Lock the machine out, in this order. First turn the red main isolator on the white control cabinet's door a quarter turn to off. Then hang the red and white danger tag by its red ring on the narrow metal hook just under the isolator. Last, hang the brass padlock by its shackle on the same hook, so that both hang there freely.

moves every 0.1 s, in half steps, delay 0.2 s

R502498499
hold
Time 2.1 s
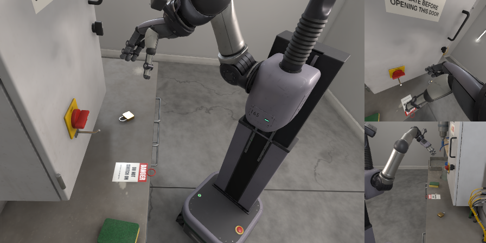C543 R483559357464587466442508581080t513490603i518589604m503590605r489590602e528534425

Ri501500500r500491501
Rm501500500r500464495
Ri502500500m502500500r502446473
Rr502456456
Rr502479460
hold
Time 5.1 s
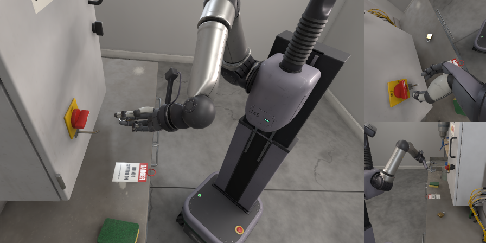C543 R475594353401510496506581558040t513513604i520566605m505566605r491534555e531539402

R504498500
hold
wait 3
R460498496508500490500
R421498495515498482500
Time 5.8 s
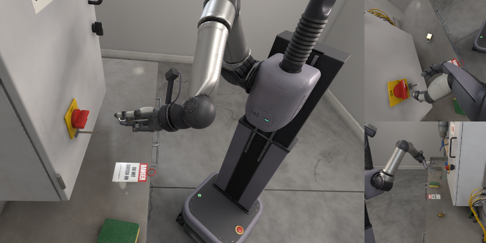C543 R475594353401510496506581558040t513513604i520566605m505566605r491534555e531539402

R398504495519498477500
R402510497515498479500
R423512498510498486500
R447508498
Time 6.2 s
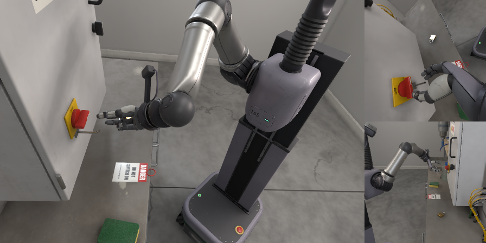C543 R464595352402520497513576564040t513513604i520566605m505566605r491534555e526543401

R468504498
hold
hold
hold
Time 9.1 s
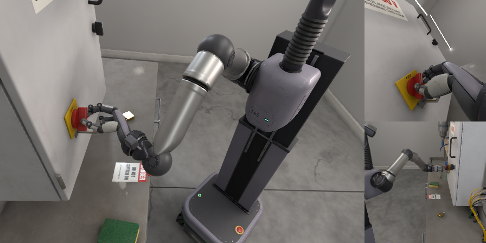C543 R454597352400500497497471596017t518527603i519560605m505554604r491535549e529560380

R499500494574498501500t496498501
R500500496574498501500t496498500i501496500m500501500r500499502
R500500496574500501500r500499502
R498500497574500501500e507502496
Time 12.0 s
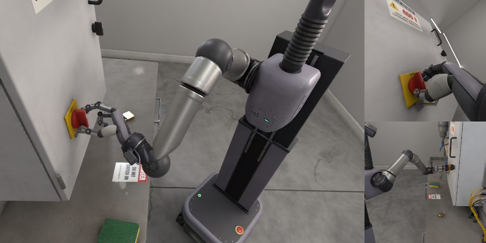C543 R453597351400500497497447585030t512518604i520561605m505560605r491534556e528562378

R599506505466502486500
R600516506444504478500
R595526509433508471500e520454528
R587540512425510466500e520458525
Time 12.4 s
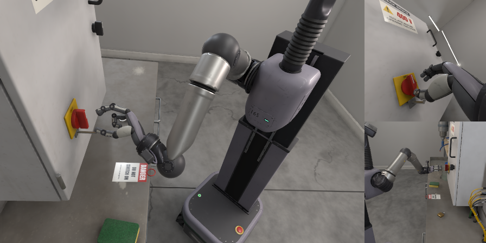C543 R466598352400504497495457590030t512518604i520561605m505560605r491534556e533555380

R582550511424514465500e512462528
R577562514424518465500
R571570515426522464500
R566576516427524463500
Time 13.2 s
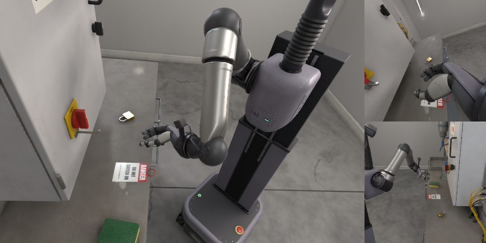C543 R490617356407538497511533594030t512518604i520561605m505560605r491534556e531547390

R562580516436542462500
R557580516437544463500
R551580513440548464500
R541582512441550466500
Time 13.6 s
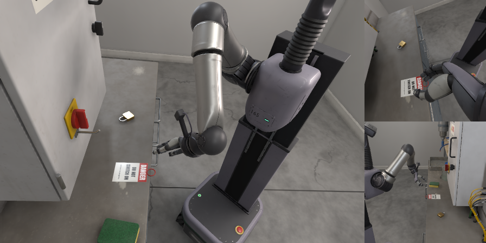C543 R501633359418557498542562566030t512518604i520561605m505560605r491534556e521548399

R531582512444554466500
R508586509449552468500
R483586506456550471500
R475566501469536479500
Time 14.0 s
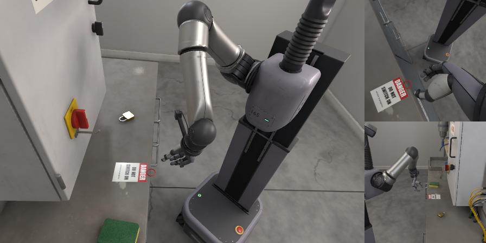C543 R508645361429570498565568533030t512518604i520561605m505560605r491534556e514550405

R482538502
hold
hold
hold
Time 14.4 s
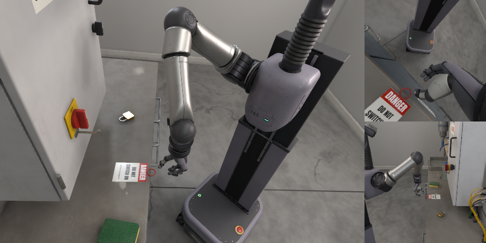C543 R505657362438579498579562503030t512518604i520561605m505560605r491534556e506557411

hold
hold
hold
R501498497
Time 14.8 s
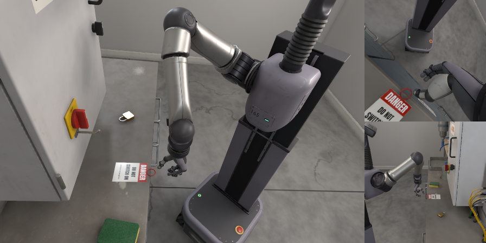C543 R505657362438579498579562502030t512518604i520561605m505560605r491534556e506557411

hold
hold
R502500499
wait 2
R481516500
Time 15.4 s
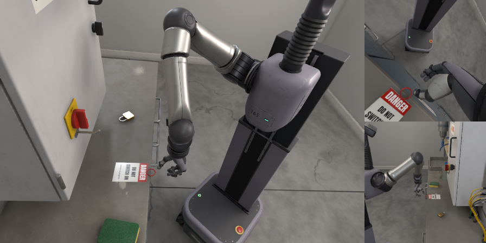C543 R505657361438579498579562502030t512518604i520561605m505560605r491534556e506557411

R464532499
R462544500
R474542500
R494530501
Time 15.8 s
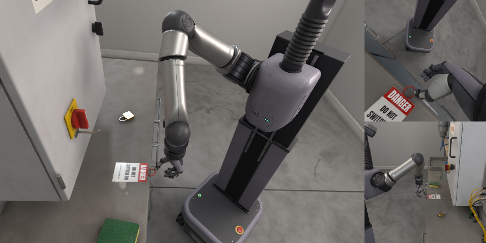C543 R501660361438579498579562502030t512518604i520561605m505560605r491534556e505559411

R509520504
R526508508
R538504512t500501500
R545500512
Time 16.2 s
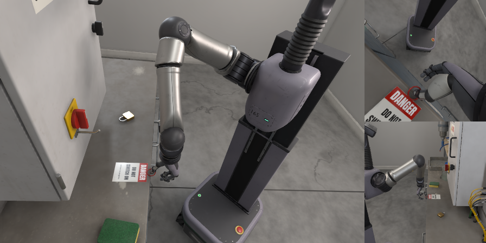C543 R500666362438579498579562502031t512517604i520561605m505560605r491534556e504562408

R545498512
R530496507
R514492503
R503480501
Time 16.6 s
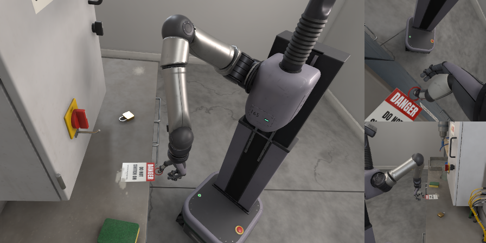C543 R507666364438579498579562502030t512518604i520561605m505560605r491534556e506560407

R499472498501502502500
R498476489503506520500
R496490482506514541500
R494502475509518556500e605470376
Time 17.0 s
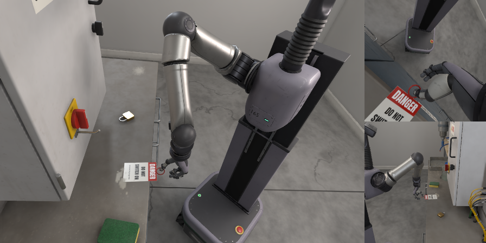C543 R507663364438578499578562502030t512518604i520561605m505560605r491534556e506559408

R495508473510520562500e617488366
R492510476509520565500
R492512479509520565500
R492512479508518566500e584554404
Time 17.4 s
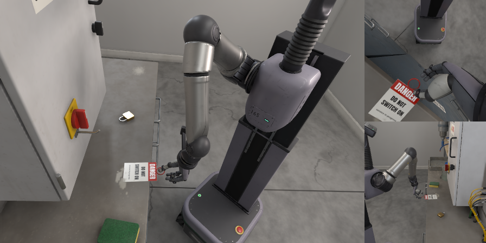C543 R505663360416553511553585499030t512518604i520561605m505560605r491534556e524554387

R491512477508516566500e553572422
R489512479508516566500e529584437
R487510480507516564500e514596447
R480508487506512555500e500582465
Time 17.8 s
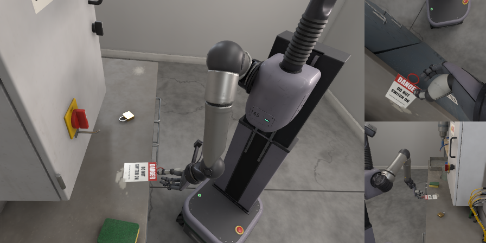C543 R502664357404517522518598500030t512518604i520561605m505560605r491534556e535565373

R475504494505508542500e487562482
R477500500503504524500e486540492
Re490516499
R495498503500500504500
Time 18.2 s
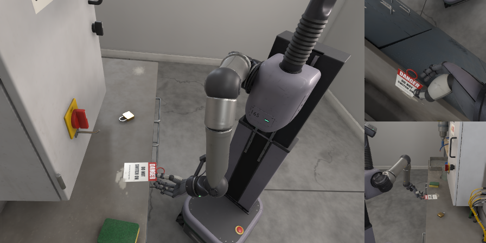C543 R499664355404493528493600503030t512518604i520561605m505560605r491534556e535575369

hold
hold
hold
hold
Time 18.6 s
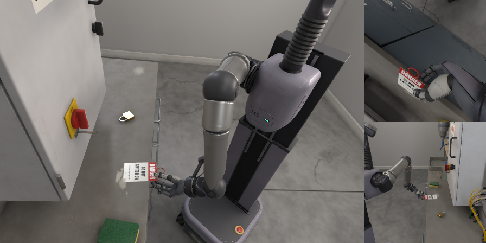C543 R498664356405490528490599503030t512518604i520561605m505560605r491534556e534577368

hold
R501500502
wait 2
R498500501t500505500i500496500m500495500e490504504
R497500502e485502507
Rm500495500e487502506
Rt500504500i500496500m500495500
Rt500504500i500496500m500495500
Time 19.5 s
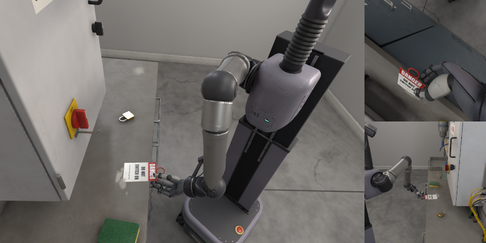C543 R497664356405490528490599503023t512522604i520558605m505556605r491534556e532577369

Ri500496500m500495500
Rt500504500i500496500m500495500
Rt500504500i500496500m500495500
Rt500504500i500496500m500495500
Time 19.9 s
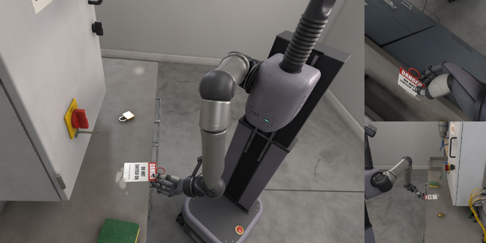C543 R497664356405490528490599503014t513526604i520553605m505551605r491534556e532577369

Rt500504500i500496500m500495500
Rt500504500i500496500m500495500
Rt500504500i500496500
Rt500504500i500495500
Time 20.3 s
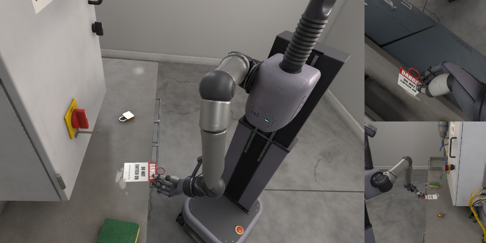C543 R497664356405490528490599503004t513530604i520549605m505545605r491534556e532577369

Rt499500500i500495500
Rt500503499i499500500m500498499
Rt501508497i499498498m500495497r500500498
Rt502514494i498496497m500493496
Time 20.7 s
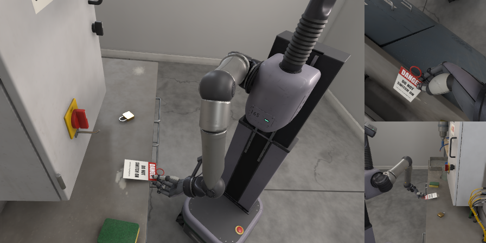C543 R497664356405490528490599503000t513532605i520544606m505543606r491534556e532577369

Rt502514494i499495497r500500497
Rt501512495
Ri499495498m498493496r500500498
R500492500r500500498
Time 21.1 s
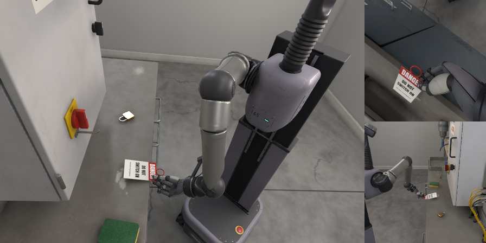C543 R497664356405490528490599503000t513534604i519544604m506542605r491534554e532577369

R500470500502500499500r500500498e477484516
R501448502507500496500e470466528
R501440502521500485500t501511496r500500498
R501442502538498474500
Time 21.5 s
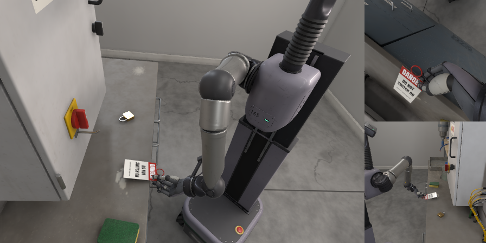C543 R497663356404490528490599503000t513535604i520544604m504542605r491534551e532577370

R498448501549494465500
R497452502556490461500r500501498
R494454501556488461500e486472523
R493454504556486461500
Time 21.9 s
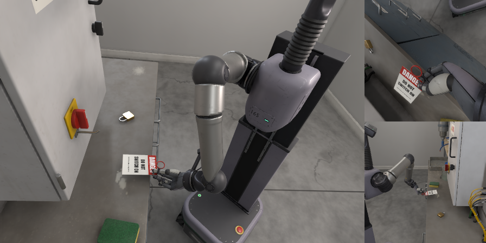C543 R497653356403498525505597524000t513534604i519544604m504542605r491534549e525569376

R492454503556482461500
R490456504555480459500t500512496r500501499
R490456504553476460500
R489456505551474461500
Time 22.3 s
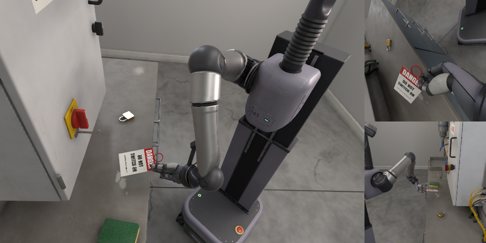C543 R495646356403514518522582554000t513534604i519544604m504542605r491535548e523565380

R488458503551470461500
R486458504549468461500
R484458505547464462500
R484458505545462463500
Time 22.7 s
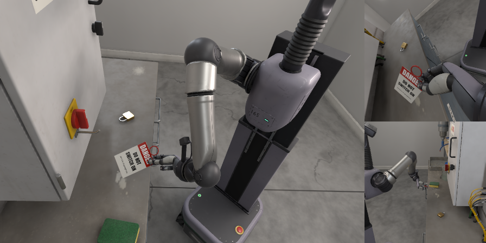C543 R494641357405529511527560575000t512534604i519544604m504542605r491536547e521563383

R482460504544458465500
R482460504543456467500
R480460505541454468500
R480460505539452469500
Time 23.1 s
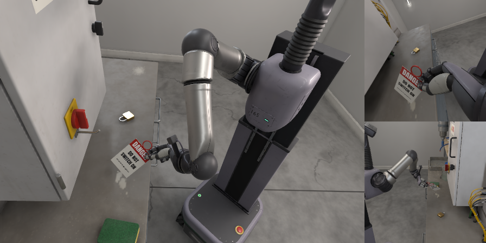C543 R490634357413550500517529594000t512534604i519544604m504542605r491536547e519559389

R477462505539448471500
R477464505537446472500
R474464504535446473500
R474464504534444475500
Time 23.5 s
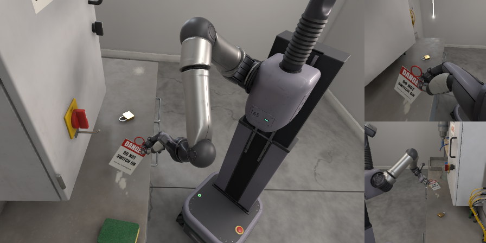C543 R487629358423563492497509600000t512534604i519544604m504542605r491536547e518555394

R473466505531442478500
R473468505530440479500
R472468503527438483500
R473466502526436484500
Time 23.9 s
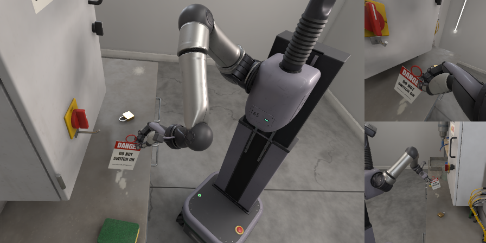C543 R483623358439577482461491592000t512534604i519544604m504542605r491536547e516549405

R473466502525436487500e482490584
R472466503524434490500
R469468503521434492500
R466470502517434494500
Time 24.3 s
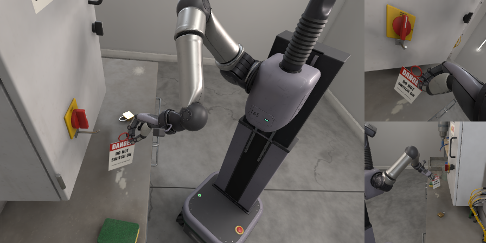C543 R479619358453585476434485574000t512534604i519544604m504542605r491536547e514546414

R456470501517438497500
R452472499513448499500
R462480500509466499500
R480488498503482501500
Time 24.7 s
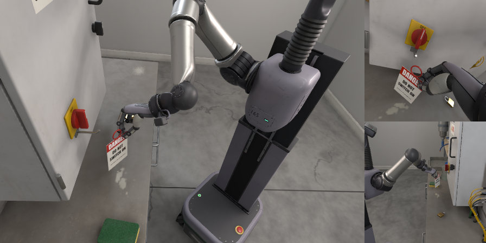C543 R472614359468590470410481539000t512534604i519544604m504542605r491536547e511547432

R494494499
hold
hold
R499500498
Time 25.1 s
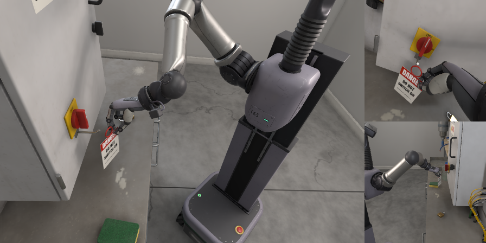C543 R468612358472591468406480528000t512534604i519544604m504542605r491536547e510548435

R485498498498496501500
R467496497497492502500t499512495m501494497
R456500497497492502500
R452508499
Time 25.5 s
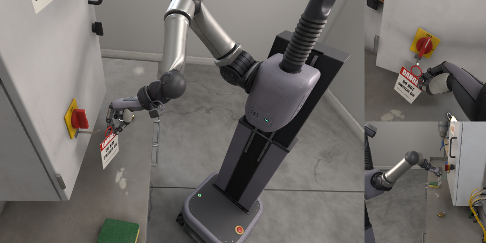C543 R467612358472590468406480527000t512534604i519544604m504542605r491536547e510549436

R456514497
R458514497
R463512497
R467510499
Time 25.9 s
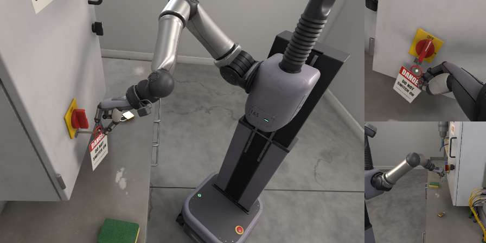C543 R460613358472590466405480524000t512534604i519544604m507542605r491536547e508551437

R478506499
hold
hold
Rt500512495i499496499
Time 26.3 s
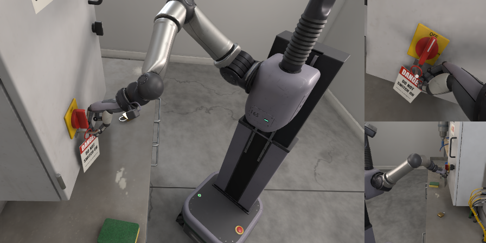C543 R454615358472590466405480524000t512534604i519544604m507542605r491536547e506553435

hold
hold
hold
hold
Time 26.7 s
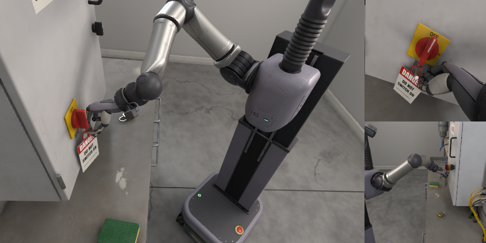C543 R454615358472590466405480524000t513535604i519545605m507542605r491536547e506553435

R503498498
hold
R503498498
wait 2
R504498500t500506498i500498499m499496498
Rt500501500i500499500m500499500
Rt500499500i500502500m500502500
Rt500498500i500503500m500503500
Rt500497500i500504500m500504500
